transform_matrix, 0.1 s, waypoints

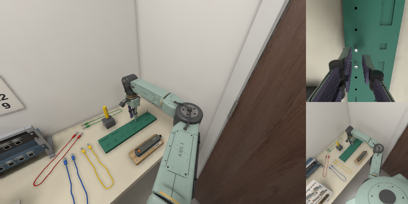R 818 -77 68, 0 0 -100, -90 -44 0, 17. Base. Camera 241 -26 566, 79 -25 -57, -30 -95 0
matrix: 0.440 -0.898 -0.005 0.818 -0.898 -0.441 0.004 -0.077 -0.005 0.003 -1.000 0.068; gripper: 0.017
base: 0.000 0.000 0.000

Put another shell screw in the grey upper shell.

matrix: 0.441 -0.898 0.003 0.820 -0.898 -0.441 0.001 -0.077 0.000 -0.003 -1.000 0.054
base: 0.000 0.000 -0.001
